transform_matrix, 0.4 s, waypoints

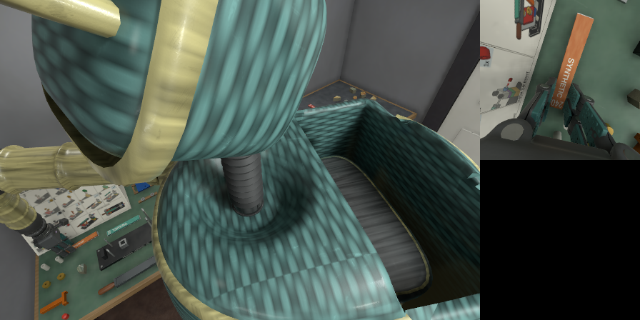R 831 -431 23, -1 -2 -100, -45 89 -1, 24. Base. Camera 65 192 954, -5 -71 -71, -98 18 -11
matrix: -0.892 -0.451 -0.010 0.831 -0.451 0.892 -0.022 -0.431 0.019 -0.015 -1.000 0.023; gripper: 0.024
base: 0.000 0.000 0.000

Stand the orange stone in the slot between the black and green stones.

matrix: -0.892 -0.451 -0.009 0.829 -0.451 0.892 -0.023 -0.430 0.018 -0.016 -1.000 0.057; gripper: 0.016
